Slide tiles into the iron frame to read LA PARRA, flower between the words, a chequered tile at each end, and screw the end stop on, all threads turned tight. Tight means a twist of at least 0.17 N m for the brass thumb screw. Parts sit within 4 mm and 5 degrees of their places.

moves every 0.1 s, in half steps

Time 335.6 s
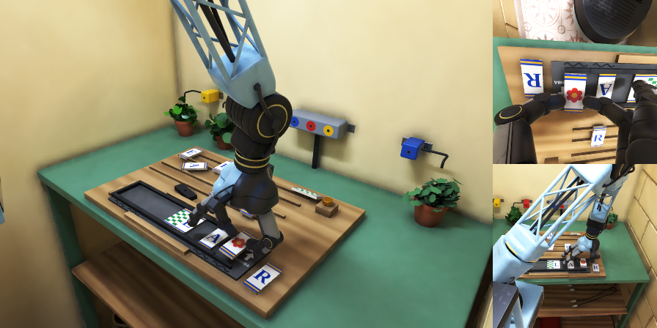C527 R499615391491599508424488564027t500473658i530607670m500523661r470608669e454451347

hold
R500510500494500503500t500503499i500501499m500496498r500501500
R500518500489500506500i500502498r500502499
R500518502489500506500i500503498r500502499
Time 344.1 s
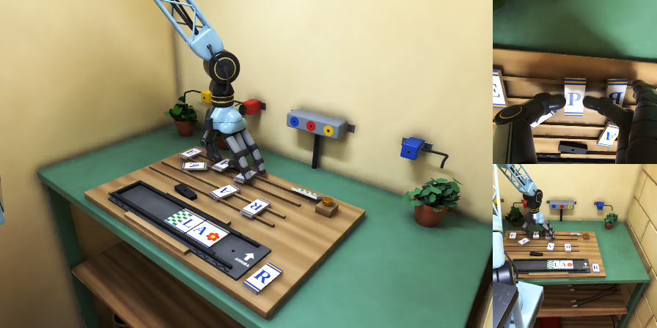C527 R487617481502600499579498439027t500473658i530607670m500523660r470607670e416460457

R507484462i500504498r500503498
R510488435i500503498r500503498
R514492406i500503498r500503498
R516496383498502498500
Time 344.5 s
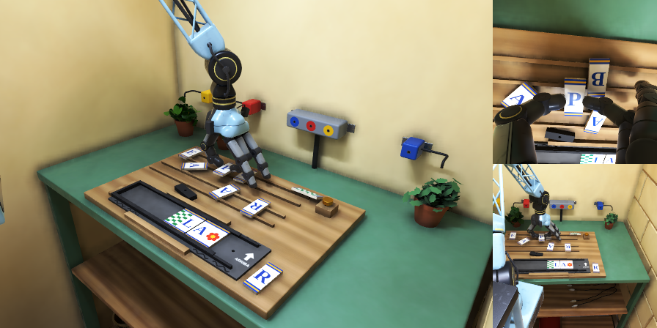C527 R489615466502600499579498438027t500473658i530611668m500523660r470610668e419455451

R518500372r500502499
R518500370i500501499
R517500368498502500500
R519498366
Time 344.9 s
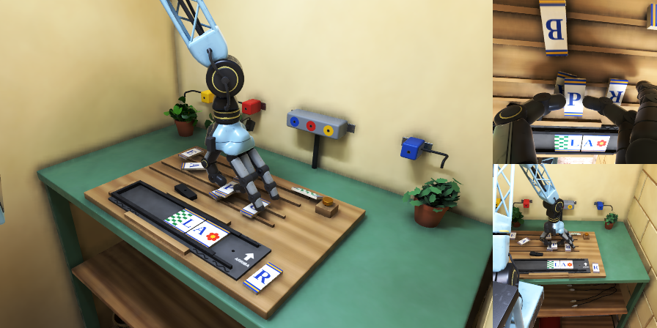C527 R492615440503600498578496438027t500473658i530612667m500523660r470612667e427450438

R517500368498502498500
R517500368
R517500368498502498500
R519498368
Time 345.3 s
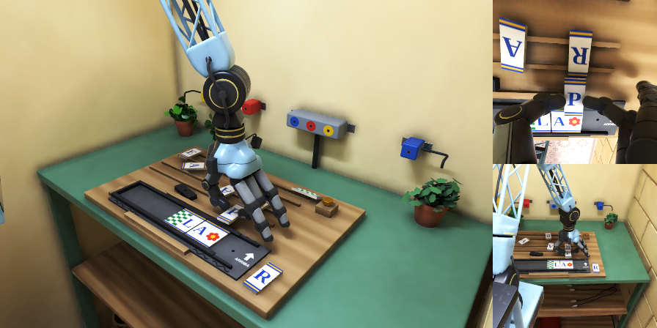C527 R495615413504600497577495437027t500473658i530612666m500523660r470612667e436446423

R517498377498502498500
R513500389
R510500415
R509500441
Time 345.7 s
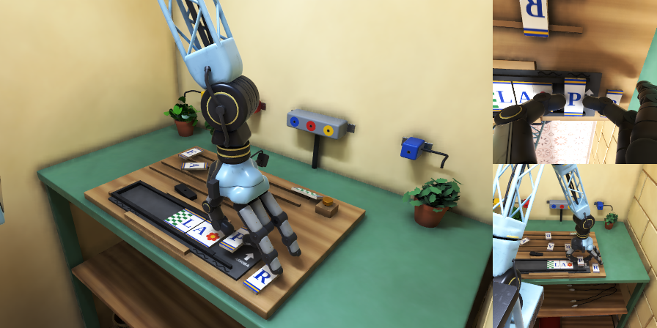C527 R498615392504600497577494436027t500473658i530612666m500523660r470612667e442444409

R506500466498502498500
hold
R500500498
R500498500500500500500
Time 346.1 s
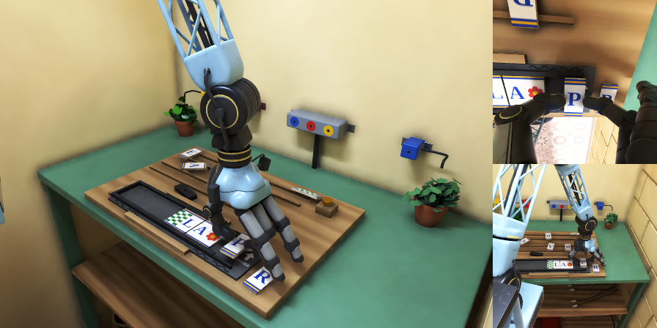C527 R498615389505600496576493436027t500473658i530612666m500523660r470612667e443444407

hold
hold
R498508500495500505500
R498516498489500508500i500501500m500497499r500501499
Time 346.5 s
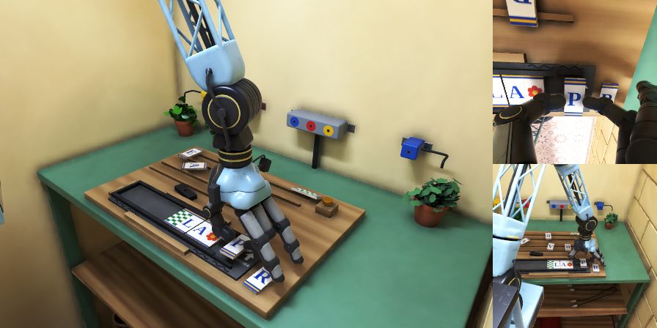C527 R498616389503600494577494436027t500473658i530612666m500523660r470612667e443445408

R498518502491500508500i500502499
R500512502r500502499
R500508500498500500500r500502499
R502506502500500500500t500501499m500498499
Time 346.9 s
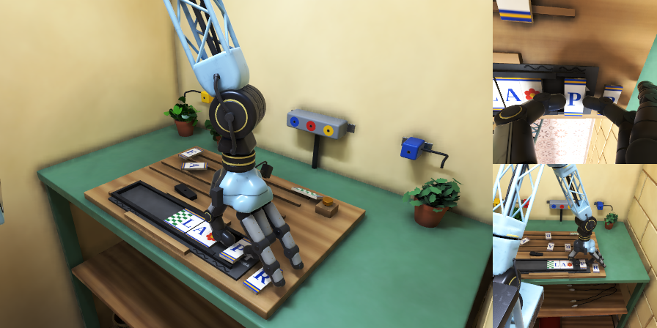C527 R498618389500600491577494436027t500473658i530614666m500523660r470615665e445449414

R501506504504500497500t500501500m500499500r500499501
R500506500507500495500t500499500m500501500r500498501
R500506498509500492500r500499501
R498506498t500498500m500502500r500500499
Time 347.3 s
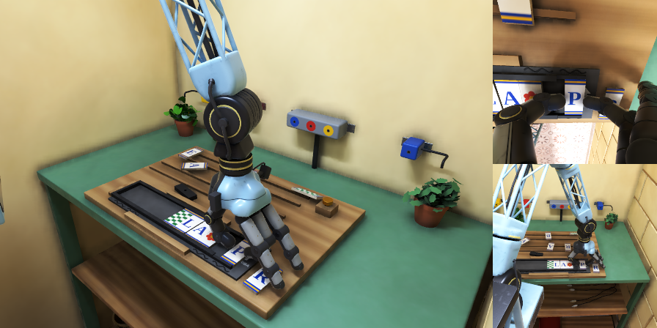C527 R498620390504600495576494436028t500472658i530614666m500524661r470614666e446448409

R494504501504500497500t500496500i500505496m500505500r500506495
R489504508t500497500i500508494r500508493
R479502516i500508494r500510492
R466502527t500499500
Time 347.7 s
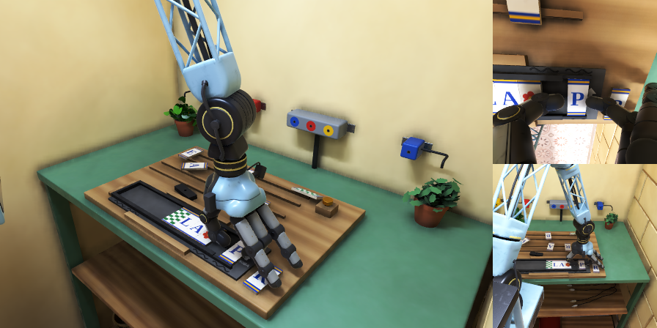C527 R495620392505600496577494436035t500470658i530623659m500528661r470618663e446447407

R458500535r500503497
R454500537r500504496
R456502535r500503497
R463502530r500502498
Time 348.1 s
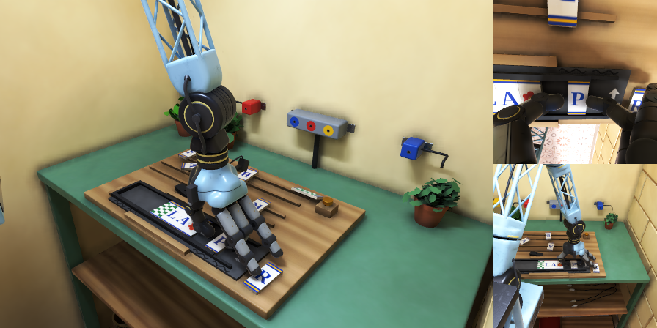C527 R487620399505600496576494436035t500470658i530623659m500529661r470618663e442445411

R476502521t500499501
R484502513
Rt500498501r500503498
R496502503
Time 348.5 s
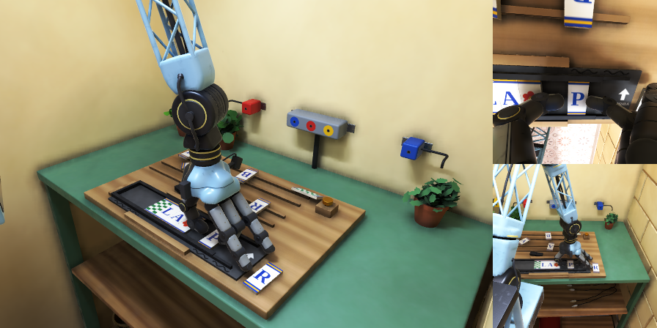C527 R484620401505600496577494436035t500470658i530623659m500529661r470617664e440444412

hold
Rr500505495
hold
R500500500
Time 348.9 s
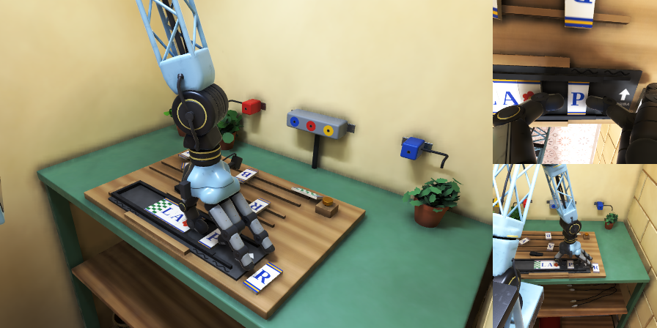C527 R484620401504600496577494436035t500470658i530623659m500529661r470621660e440444412

R502494498
R504488497
R502482498r500501500
R501480504500496500500t500501500i500501499r500502499
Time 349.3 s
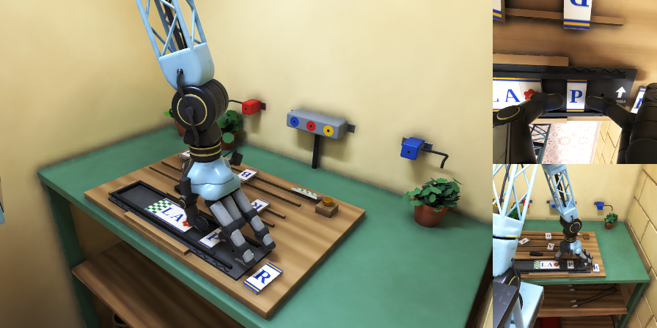C527 R484618401505600496577494436037t500469658i530623658m500529661r470624658e438443413

R496480521500484500500
R490480541500468500500
R481488571500444500500i500502498
R474496597500422502500
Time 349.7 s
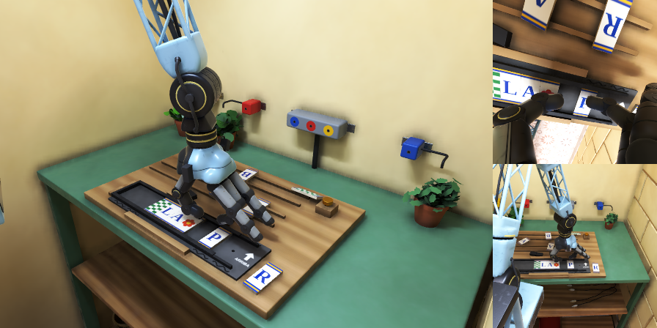C527 R481614412506600498592494461036t500469658i530622659m500529661r470624657e433440414

R472500618500406502500i500503497
R467500626500400502500
R466500629500396502500e484504532
R466500629500396502500
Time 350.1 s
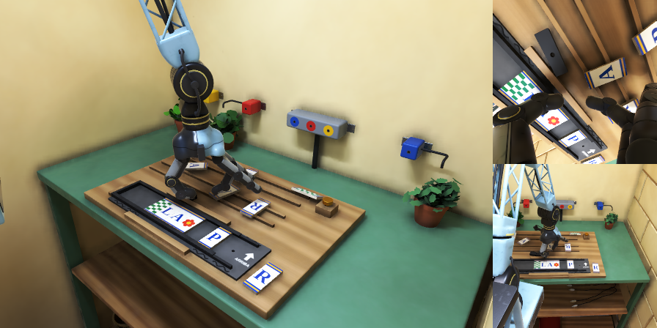C527 R475615437505600501595495532036t500469658i530622659m500529661r470624657e429440420

R466500631500396502500
R468500630500396502500
R468500630500396502500
R468500628500400502500
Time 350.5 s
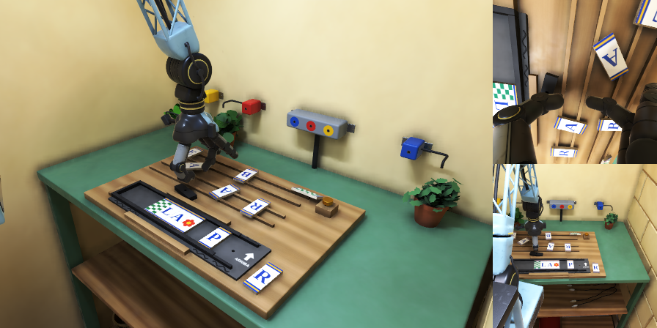C527 R468614468502600502540497592036t500469658i530622659m500529661r470624657e429444428

R469498614500410502500
R474500597500422502500
R485500570500444500500
R490500545500466500500
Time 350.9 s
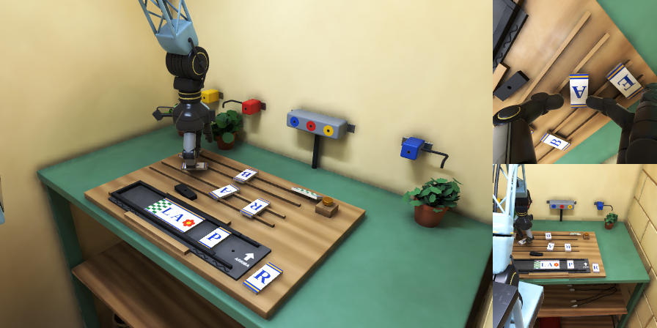C527 R465615482501600501500499600036t500469658i530622659m500529661r470624657e430447432

R494500522502484500500
hold
R502500498
hold
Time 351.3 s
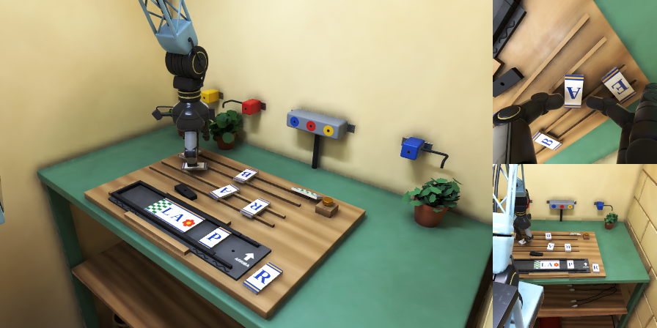C527 R464614484501600502495498600036t500469658i530622659m500529661r470624657e430448432

hold
hold
R500508500
R498518498
R500524498
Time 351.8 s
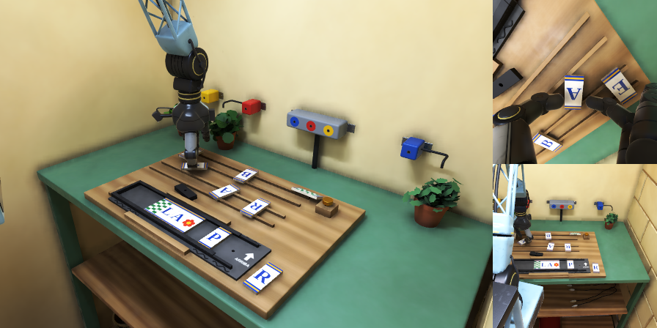C527 R464616484501600503495498600036t500469658i530622659m500529661r470624657e431448433

R500522500t500502499i500503498m500498499
R500516500i500502498m500497499
R500510500t500503499i500498502m500495498r500496503
Rt500499500i500501499m500499500r500500499
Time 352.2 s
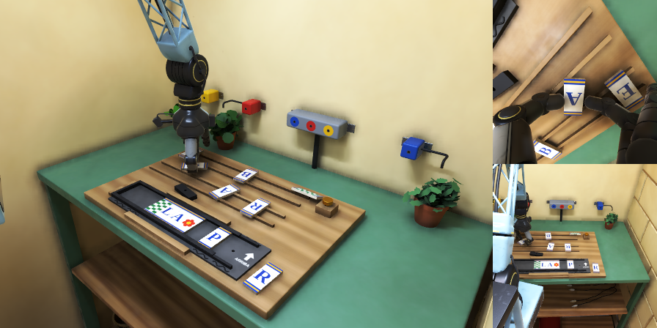C527 R464620484501600502495498600031t500471658i530623658m500526659r470623659e433451434

R500502500t500501499i500499501m500498499r500500499
Rt500500501i500502498m500500501r500503497
Rt500504501m500496501
Rt500505500
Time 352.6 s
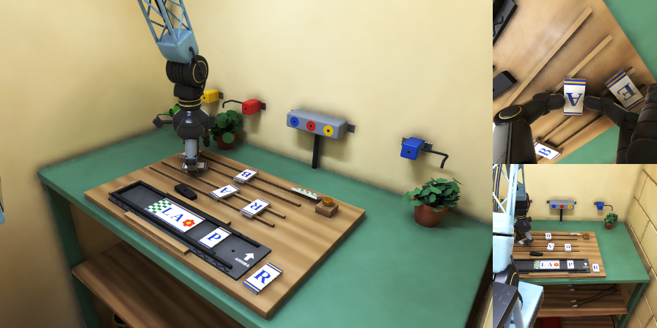C527 R464620484501600503495498600027t500473658i530624657m500523660r470624657e433451435

Rt500505500m500495500
Rt500501499m500498499
Rt500502498i500495504m500495497r500498503
Ri500493506m500494497r500494505
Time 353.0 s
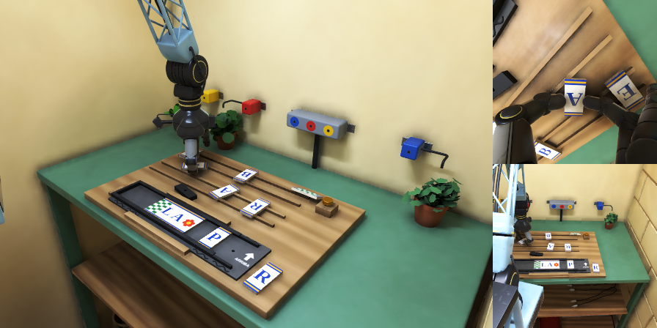C527 R464620484501600503495498600027t500473658i530622659m500523660r470624658e433451435

Rt500503498i500492506r500493506
Ri500492506r500492506
Ri500492506r500492506
Ri500492505r500492506
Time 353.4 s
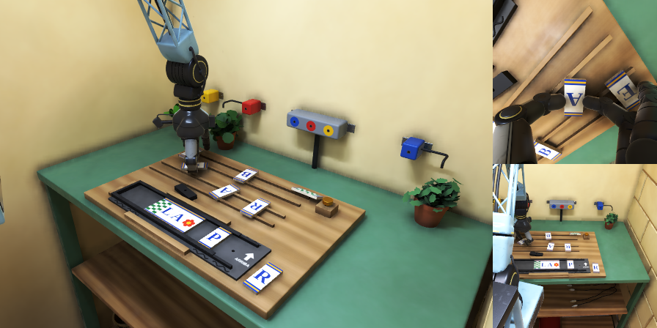C527 R464620484501600502495498600027t500473658i530612667m500523660r470614666e433451435

Ri500492505r500492505
R500496500t500503499i500492505m500495498r500492505
R500494500i500496503
R500488500i500499500m500496498r500499501
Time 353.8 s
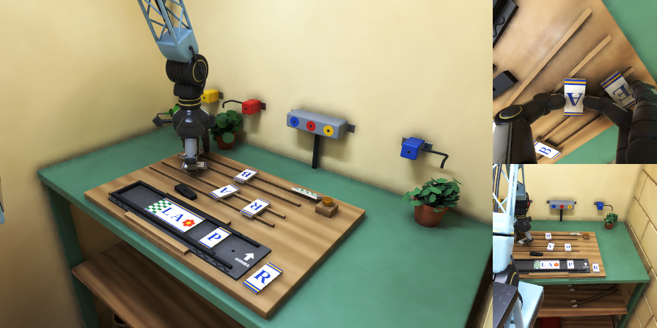C527 R464619484501600502495498600027t500473658i530605671m500523660r470605671e432451434

R502482498i500502498r500502499
R504480489500498502500t500502499i500504498r500503498
R510482476500494502500i500505498r500503498
R519486451500488500500i500504498r500503498
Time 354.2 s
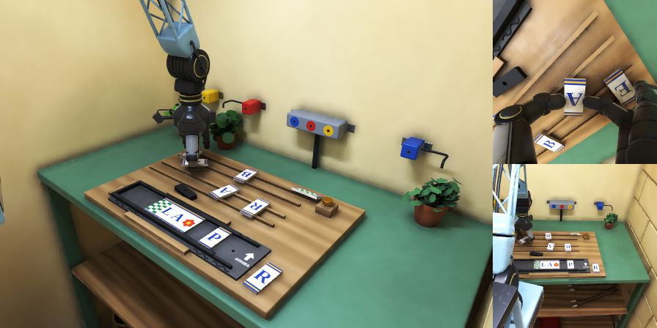C527 R465616481500600503493497600027t500473658i530610669m500523660r470608669e432448431

R525490430502482500500r500503498
R532494410502478502500r500503498
R539498399504476501500i500501499m500497499e535486428
R540500392502474502500i500502499e532488424
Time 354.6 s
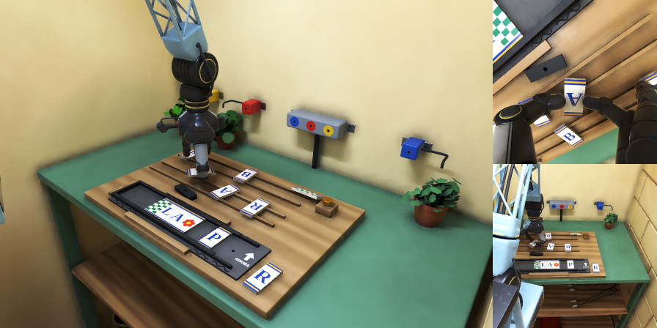C527 R472615462500600505477495597027t500473658i530611668m500523660r470611667e438445418

R538500393502474502500e525488430
R540498390502472502500e519490439
R542500390502472502500i500501499r500501499e514490446
R541500388502472502500i500502498e514494448
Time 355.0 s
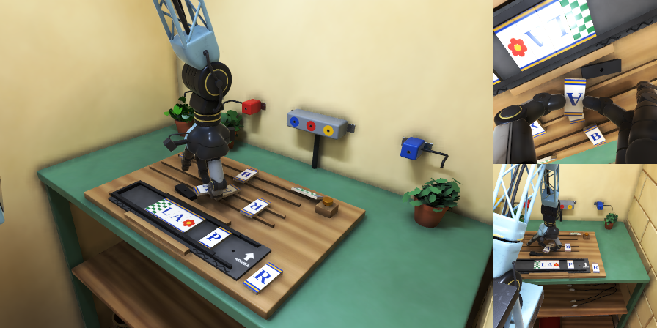C527 R480615440498600506458493590027t500473658i530613667m500523660r470612667e442443404

R541500388502472502500e515496450
R541500388502472502500i500499500e515496452
R540500390502474502500e520502443
R542500390502474502500e522504426
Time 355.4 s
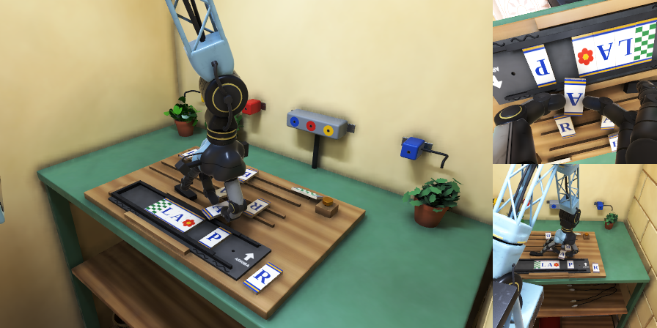C527 R487615417495600508441491580027t500473658i530612666m500523660r470612666e446442393

R543500388502472502500e524508416
R542500390502472502500
R536500401500476502500
R530500421500480502500
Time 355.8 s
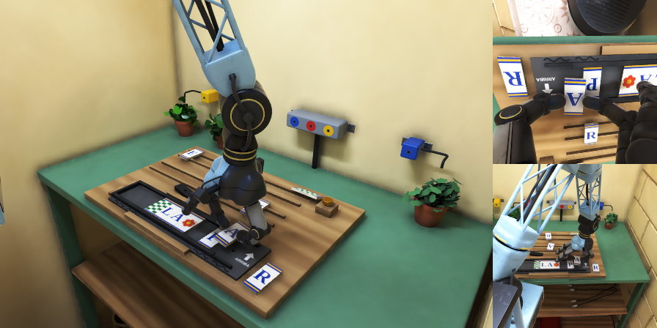C527 R495615396492599508427489568027t500473658i530612666m500523660r470612666e450444376

R520500445500486502500
R512500467500492502500
hold
R502500498
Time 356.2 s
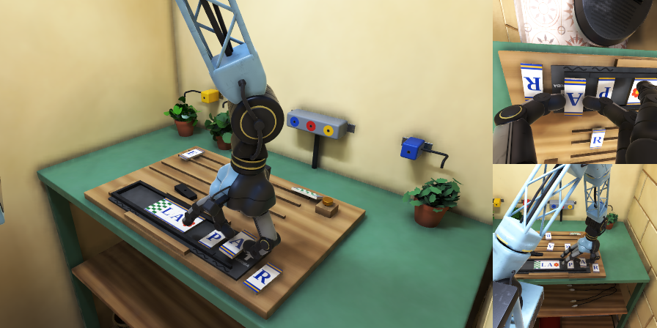C527 R497615390490599508424488564027t500473658i530612666m500523660r470612666e451445369

R500500500498500498500
hold
hold
hold
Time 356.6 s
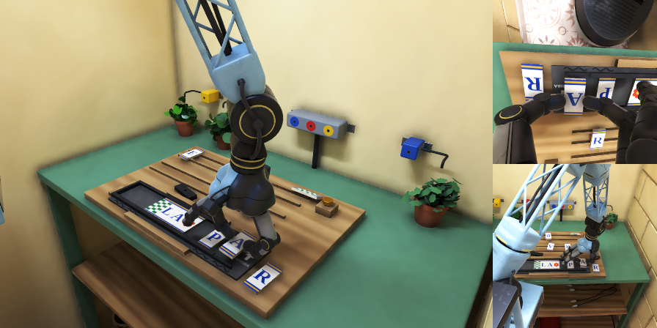C527 R497615390491599507424489564027t500473658i530612666m500523660r470612666e451445370

R500508500497500505500
R500514500491500508500
R500518500i500501500r500501500
R500512500i500502499
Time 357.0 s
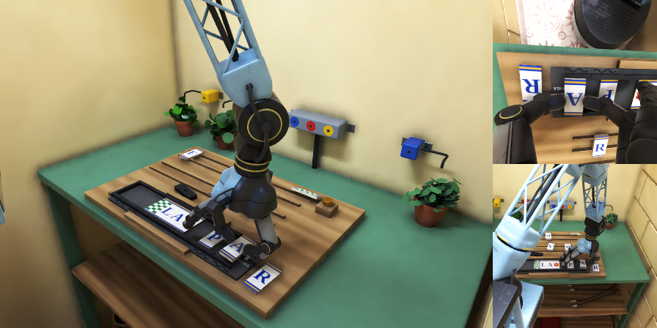C527 R497618390487599503424488564027t500473658i530613666m500523660r470613666e454447373

R502506500r500501499
R505504503t500501500m500498499
R503508504504500497500m500499500
R500508500507500495500t500499500i500499500m500501500r500501500
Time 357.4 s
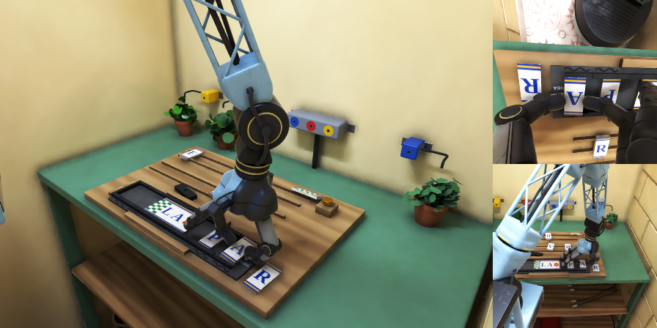C527 R498619390489599505424488564027t500473658i530614665m500523660r470614665e455448373

R497508496509500494500r500500501
R498506498507500495500t500498500i500501500m500502500r500500501
R491504504t500496500i500506496m500505500r500504496
R486500511500500500500t500498500i500508494m500504500r500507494
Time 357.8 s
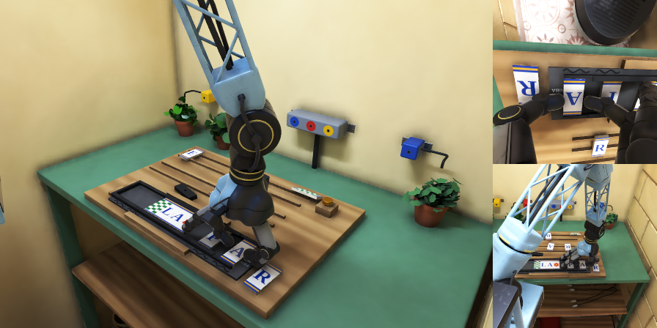C527 R497620390492599508424488564033t500470658i530617663m500526660r470616665e455448369

R475498519i500507494r500508493
R468498526i500505496r500510492
R460500534
R456500537r500503497
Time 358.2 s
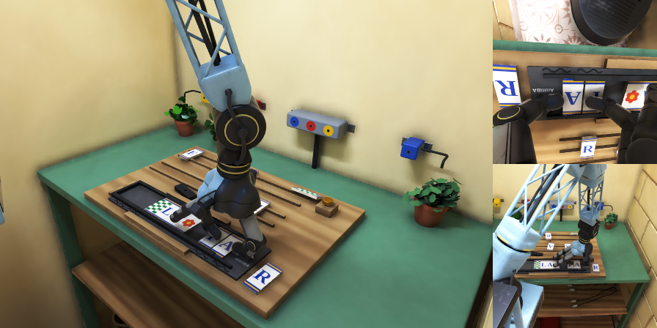C527 R490620396491599508424488564035t500470658i530623658m500528660r470624658e453446372

R456500535
R465498529r500499501
R475500519e492494524
R486500513e495496517
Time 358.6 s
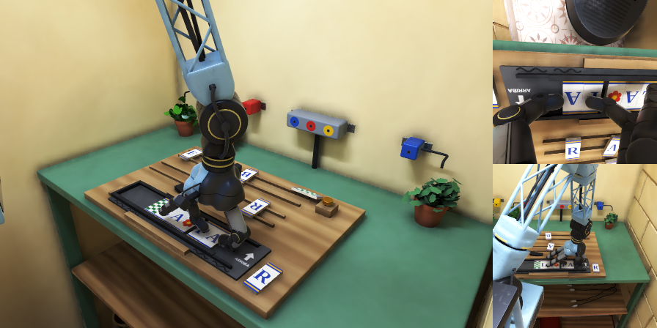C527 R484620401491599508424488564035t500470658i530623658m500528660r470623658e451445377

R493500505e499498506
hold
hold
Ri500501499r500501499
R500498500
